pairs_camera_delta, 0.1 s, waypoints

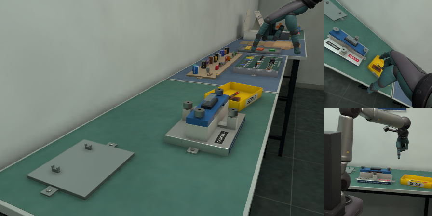R 327 -171 776, 0 93 36, -90 -16 40, 72, tips 15 -12 123, 15 105 123, 6 44 74, -10 40 66, -21 39 59. Camera 346, 0 -93 -36

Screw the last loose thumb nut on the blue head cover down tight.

done
